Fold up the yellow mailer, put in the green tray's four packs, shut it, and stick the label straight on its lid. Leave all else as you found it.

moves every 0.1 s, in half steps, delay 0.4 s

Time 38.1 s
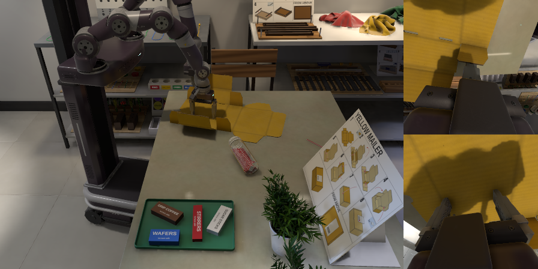C534 R496716606500600500595500470093e458601603 L486704652500600500405500530000e465580661

L494528482
L495526490
L497520493
L499514497
L499508497
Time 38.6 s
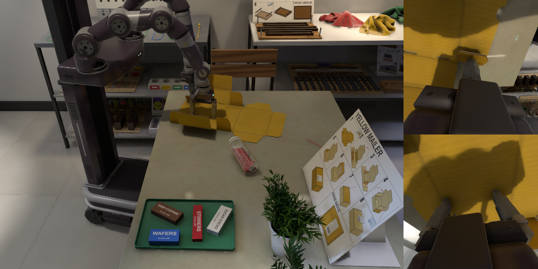C534 R496716606500600500595500470093e458601603 L483710643500600500405500530000e464586654

R498508499 L500500500
R500490507 L502470508
R504468516 L505438519500500500540
R507460530 L505430526500500500540
R508468540 L503440525500500500540
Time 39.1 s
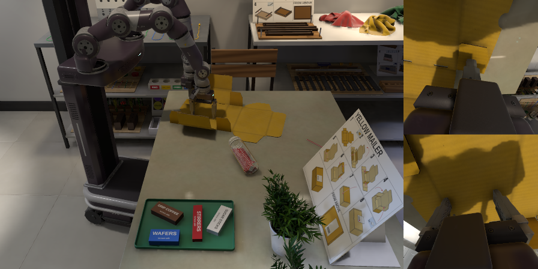C534 R496716606500600500595500470093e458601603 L482715641500600500405500530000e465590651

R505484526 L507448523500500500540
R502496508 L510456522502500501540
L506474513502500501513
hold
hold
